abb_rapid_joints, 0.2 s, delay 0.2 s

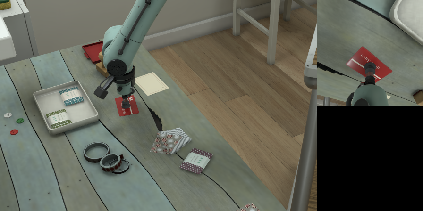R joints 78 72 5 77 -9 31 -69, 363 -694 -3, 0 0 -100, 0 -100 0, 40. Camera 1395 -155 872, -73 -31 -60, -35 93 -6
MoveAbsJ [77.7,72.2,4.9,76.7,-9.0,31.3,-68.5], vmax, fine, tool0;
g_MoveTo 40.0;

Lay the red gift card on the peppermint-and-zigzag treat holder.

MoveAbsJ [77.6,72.4,4.8,76.6,-9.1,31.3,-68.4], vmax, fine, tool0;
g_MoveTo 0.0;
